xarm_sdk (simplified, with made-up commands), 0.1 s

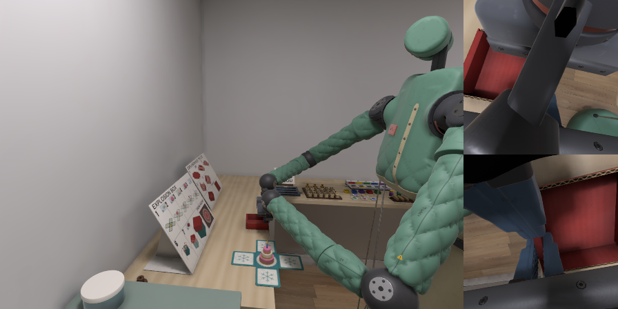R 639 -181 873, -1 0 -100, 100 4 -1, 9. L 638 -139 906, 4 -66 -75, -100 -5 -1, 0. Base. Camera 697 942 1457, 11 -97 -20, -99 -12 0
right.set_servo_cartesian([638.6, -181.1, 873.3, -179.6, 0.1, 92.5])
right.set_gripper_position(68)
left.set_servo_cartesian([638.3, -139.1, 906.3, -179.5, -41.7, -87.6])
left.set_gripper_position(0)
base.move(0.0, 0.0, 0.0)

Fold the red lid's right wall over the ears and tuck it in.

right.set_servo_cartesian([638.2, -180.9, 870.7, -179.6, 0.2, 92.5])
right.set_gripper_position(61)
left.set_servo_cartesian([638.0, -138.0, 897.1, -179.4, -41.7, -87.7])
left.set_gripper_position(3)
